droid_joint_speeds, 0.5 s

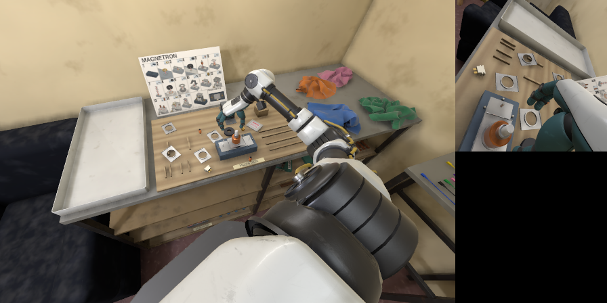R joints 13 56 96 84 -81 -46, 440 -415 145, -1 1 -100, 60 80 0, 64, tips 15 7 124, 23 86 125, 6 87 125, -10 40 66, -21 39 59. Torso joints 442. Base. Head -41 53. Camera 48 -54 677, 45 -39 -80, -65 -76 0

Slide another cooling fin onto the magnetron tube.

[0.01, -0.01, -0.01, -0.01, -0.01, 0.00, 0.32, 0.000, 0.000, 0.000, 0.000, 0.000, 0.000, 0.000, 0.000, 0.000, 0.000, 0.000, 0.000, 0.000, 0.000, 0.000, 0.000, 0.005, -0.003, 0.040, 0.00, 0.00]
